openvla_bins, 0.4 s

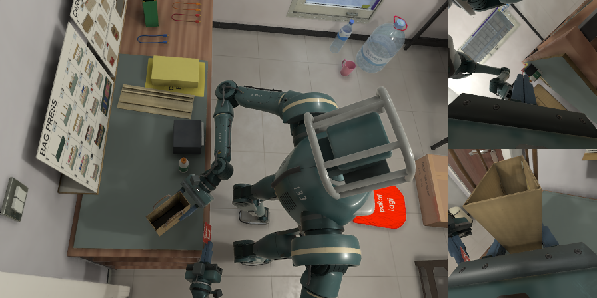R -160 205 1120, -74 66 9, -64 -74 19, 56. L -52 330 1133, 15 -77 62, -90 16 41, 0. Base. Camera 1259, 12 -39 -91

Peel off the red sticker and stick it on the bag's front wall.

137 133 140 130 113 94 124 97 141 132 146 87 168 4 128 128 128
